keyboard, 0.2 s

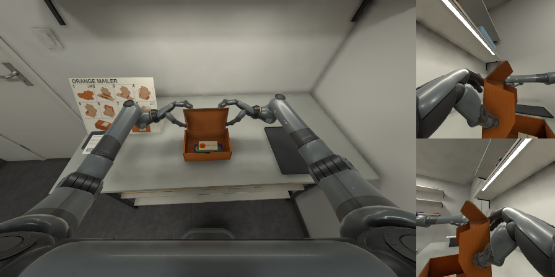R 77 450 488, -87 43 -25, -50 -70 50, 68, tips 16 4 123, 27 88 125, 6 88 125, -16 88 121. L -97 454 484, 89 44 -14, -44 70 -57, 68, tips 16 -3 124, 27 -88 125, 6 -88 125, -16 -88 121. Base. Head 0 52. Camera 1444, 0 79 62, 100 0 0

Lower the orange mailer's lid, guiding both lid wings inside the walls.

R> x2 L> x3 thumb 1 -1 1
